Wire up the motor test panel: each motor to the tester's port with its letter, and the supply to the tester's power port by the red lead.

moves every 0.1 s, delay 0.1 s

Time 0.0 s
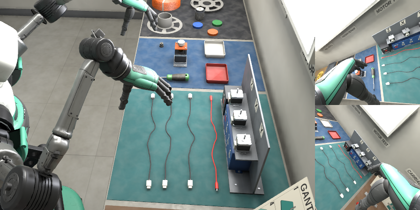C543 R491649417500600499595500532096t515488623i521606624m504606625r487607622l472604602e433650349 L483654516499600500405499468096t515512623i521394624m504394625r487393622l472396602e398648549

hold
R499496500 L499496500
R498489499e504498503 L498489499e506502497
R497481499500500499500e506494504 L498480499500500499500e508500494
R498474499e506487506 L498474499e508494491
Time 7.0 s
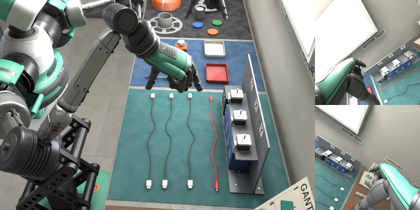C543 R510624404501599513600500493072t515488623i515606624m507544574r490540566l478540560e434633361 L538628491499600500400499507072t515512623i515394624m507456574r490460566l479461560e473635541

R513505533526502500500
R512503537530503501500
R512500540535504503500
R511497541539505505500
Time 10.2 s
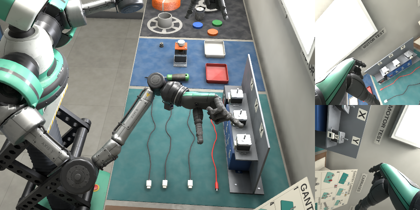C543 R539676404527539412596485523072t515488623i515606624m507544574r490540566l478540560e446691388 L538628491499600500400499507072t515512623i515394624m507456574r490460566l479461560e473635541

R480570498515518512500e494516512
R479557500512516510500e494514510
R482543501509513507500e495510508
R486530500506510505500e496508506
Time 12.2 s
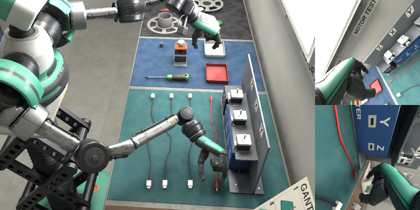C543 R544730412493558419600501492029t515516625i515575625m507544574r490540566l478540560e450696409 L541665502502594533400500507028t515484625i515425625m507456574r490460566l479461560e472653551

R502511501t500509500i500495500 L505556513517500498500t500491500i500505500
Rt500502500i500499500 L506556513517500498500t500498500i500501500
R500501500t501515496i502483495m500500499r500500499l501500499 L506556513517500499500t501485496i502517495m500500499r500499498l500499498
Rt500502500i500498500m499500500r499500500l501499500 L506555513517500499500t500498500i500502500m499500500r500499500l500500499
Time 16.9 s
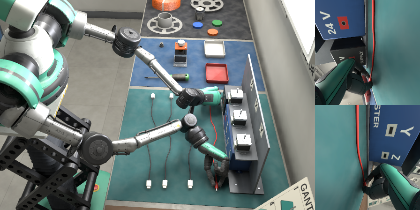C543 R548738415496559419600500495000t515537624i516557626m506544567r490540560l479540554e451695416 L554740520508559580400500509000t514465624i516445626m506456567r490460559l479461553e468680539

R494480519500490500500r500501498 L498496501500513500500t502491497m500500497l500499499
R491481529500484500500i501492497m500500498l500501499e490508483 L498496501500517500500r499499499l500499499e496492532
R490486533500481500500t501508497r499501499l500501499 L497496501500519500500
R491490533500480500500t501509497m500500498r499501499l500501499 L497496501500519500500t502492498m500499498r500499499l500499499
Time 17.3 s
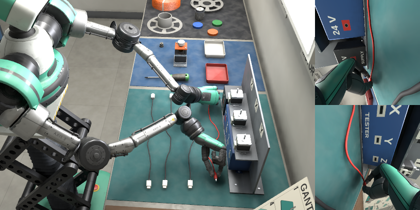C543 R547732422506559419600500508000t515537624i516557626m506545565r491541558l479541553e449698411 L554739520520559578403500525000t515465624i516445626m506456564r490459557l479460552e467679547

R491495532500480501500l500501499 L497497501500519500500
R492495531500480501500i501492497r500501499 L498497501500519500500
R493497529500481500500 L498497501500519500500t501491497r499499499
R494498529500481500500 L498497502500519500500
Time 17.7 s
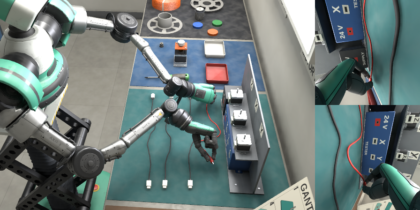C543 R544728437531559426592500539000t515537624i516557625m506545563r490542557l478542551e444701405 L554738519543559568415500553001t515465624i516445626m506455562r490458556l478459551e463675562

R494499528500480500500 L498497502500519500500
R495498528500480500500 L498497502500520500500
R495500526500480500500 L498497502500520500500e491488521
R496500527501480500500 L498497502500519500500
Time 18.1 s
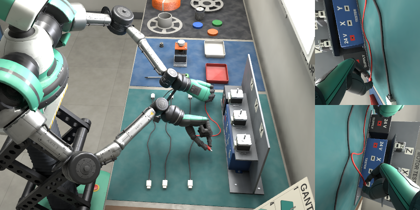C543 R542728448549559435580501560000t515537624i516557625m506545563r490542557l478542551e442702402 L554737519558559556431500572000t515465624i516445626m506455562r490457556l478458551e459673570

R496501527501481500500 L498497502500519500500
R497501527500481500500e502494491 L498497501500519500500
R497501527500480500500 L499497502500519500500
R498501527500480500500 L499498502500519500500
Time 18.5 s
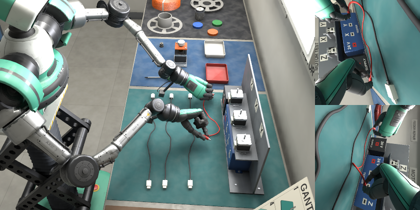C543 R541728460565559451560500580000t515537624i516557625m506545563r490542557l478542551e442701399 L553735519572558538453500588000t515465624i516445626m506455562r490457556l478458551e455669577

R499502529501480500500 L500498502500519500500
R501503529500480500500 L500497501500520501500
R503503530500480500500 L501498501500520501500
R505503533501480501500 L502498501500519500500
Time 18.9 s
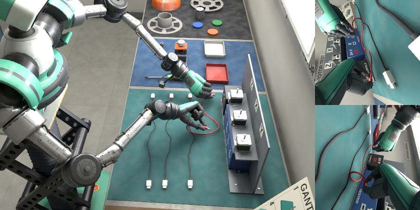C543 R541729473576558471535501594000t515537624i516557625m506545563r490542557l478542551e445698397 L553735519579559517479500598000t515465624i516445626m506455562r490457556l478458551e453665581

R509505536501482501500 L502499501500516500500
R515506537501484500500 L503499501500513500500
R521506531t503509498r500501499 L504500500500509500500
R524504522500497500500 L505501499500505500500
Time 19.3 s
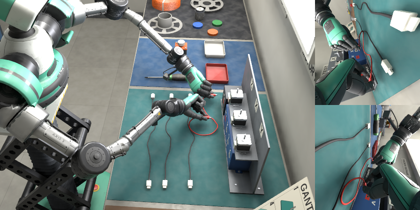C543 R545731488580559492510500600000t514537624i516557625m506545563r490542557l478542551e452691403 L554734519581559498502500600000t515465624i516445626m506455562r490457556l478458551e454662580

R521503512
R517501504
R509501500
hold
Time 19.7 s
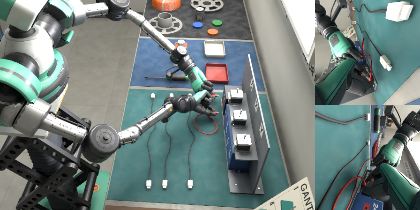C543 R554733494581559494507501600000t515537625i516557625m506545563r490543556l478542551e457686413 L555734519581559495507500600000t515465624i516445626m506455562r490457556l478458551e456662579

R500500500 L500499500
hold
hold
R505501499500501500500 L506501500500502500500
R511503497500502500500t501507498i501494499 L512503500500504500500t501494498i501507498m500501501r500500501l500500501
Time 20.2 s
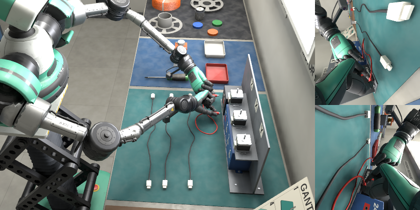C543 R555733494581559494507501600000t515537625i516557625m506545563r490543556l478542551e458686414 L556734519581559495507500600000t515465624i516445626m506455562r490457556l478458551e456662579

R514506497500503500500t501506498i501495499m500500501r500499501l501499501 L515507499500504500500t501494499i501506498m500501502
R513509497t501505498m500500502r500499502 L514510499500504500500t501495499m500501503r500500502l501501502
R508509499501501500500m500500503r500499503l501499502 L508510500t500495499i501505498r500500502
R504507499t501504499i500495498m500500503 L503508501t500495499i501505499m500500502r500501502l501501502
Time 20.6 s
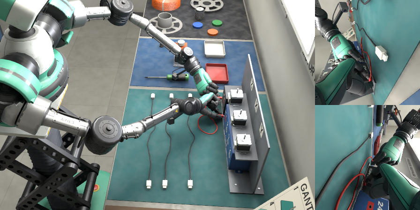C543 R560736493580559491510501599000t515537624i516557626m506545564r490542557l479541552e459684419 L561738518580559490513500599000t515466624i516445626m506456565r490458557l478459552e459665573

R500506499r500500502l500499502 L500506500m500500502r500501502
R500505499i500496499m500499502 L500504500t501496499m500500502
R500506500 L501505500r500500501l500500501
R501505500t502504499r500500501 L502506500m500500501r500500501
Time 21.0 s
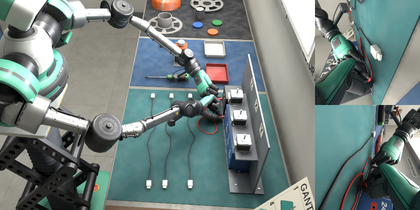C543 R560738493581559492510500599000t514537624i516558626m506544568r490542560l478540554e459684421 L562740518581558490513500599001t515466624i516444626m506456567r490459560l478460554e460668571

R502505499m500500501l500500501
R502505499t503504499 L501504499i500504499m500500501l501500501
Lr500500501
hold
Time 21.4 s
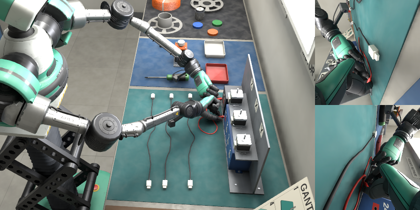C543 R560739493581559492510500599000t515536624i516558626m506544568r490542561l478540555e459684422 L562740518581558490513500599001t515466624i516445626m506456568r490459561l479460555e460668571

hold
R501502499t502509498i501491497r500499501 Lt502490497i501508497
Rt503515495i503485494m500500499r500500499l501500499 Lt503484494i503514494m500500499r500500499l500500499
R501501499t504519493i504481492m500500497r500501497l501501498 L501502500t503480493i503518492m500500497r500500497l500500498
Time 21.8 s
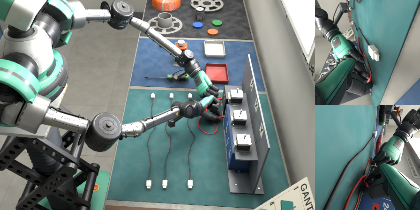C543 R560739493581559492510500599000t515537624i516558626m506544568r490541561l478540555e459684422 L562740518581558490513500599000t515466624i516445626m506456568r490459561l479460555e460668571

Rr500500497 Li503519492
R500502500i502481492m500500497r499501497l500501498 L500501500m500500497r500499497l500499498
R498503500m500501498l500501498 L499500500m500500497l500499498
R495497498499500502500m500501498 L495496498501500502500m500499498r500499498
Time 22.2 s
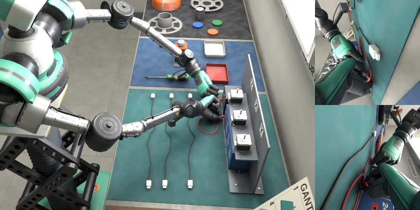C543 R560739493581559492510500599000t515538624i517557626m506544565r490542558l479541553e459684422 L562740518581558490513500599000t515464624i518445626m506456565r490458558l478459553e460668571

R492488495500500503500 L491490495501500503500
R488481488500499506500t503513496i503486495m500501499r500501499l500500499 L487482486500501506500t504485495i501517493m500499499l500499499
R486478481501499509500t502508497i502491497 L485478479500501509500t503490497i499511496m500500499r500499499
R488480479501498510500t501509497i501490497 L487480474501502509500t502491497i499510496
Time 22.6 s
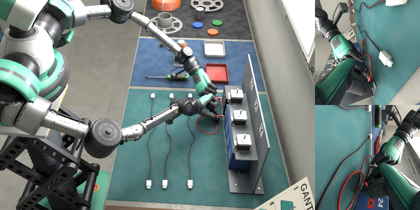C543 R557734490577563492510501600000t516537624i517557626m506545563r490543556l478542551e459684415 L558735515577563490513501599000t516465624i518445626m506455563r490457556l478458551e460663573

R492486481500498508500t501512496i501488496 L492486478501501507500t502489497i500512496
R498492486500499506500t502514496i502486495 L498492484501500505500t502491497i501509497
R502495491t502512497i502488496 L502495490500500503500i501508497
R503497496t501509498i501491497 L502497496
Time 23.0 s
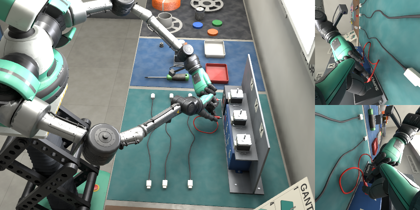C543 R554729483570571494508501600000t516537624i516557626m506545563r490543556l478542551e460679405 L555731507571570490514500599001t515466624i516445626m506455562r490457556l478458551e463653571

Rt501509497
R500499500 L500499500
hold
R500500499500499501500t501511496i502489496 L500500499500500501500t503489497i502510497m500500501
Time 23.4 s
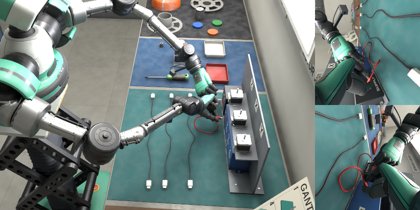C543 R555729482570571494508501600000t516537625i516557626m506545563r490543556l478542551e460678405 L556730506570570489514501599001t515465624i516445626m506455562r490457556l478458551e464652569

R503499499500497504500t501514495i502485494 L502499498500498504500t503486495i502514495
R505497499500496506500t501515495e506490507 L505499498500496506500t503485495
R505497500501497504500e505492507 L506499498501497505500
R504499500 L504499499m500500499
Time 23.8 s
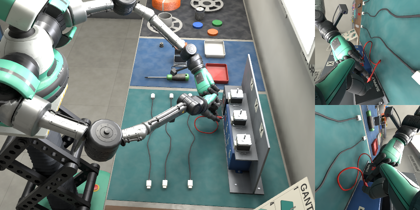C543 R556728482566575496504501600000t516537624i516557626m506545563r490543556l478542551e462675407 L557730506566575492510501599000t516465624i516445626m506455563r490457556l478458551e466650566

R502500500500499500500 L503499499i503515495
R502500499 L502500501
R502500500 L502500500
R503500500 L502499500t503484495i502516493
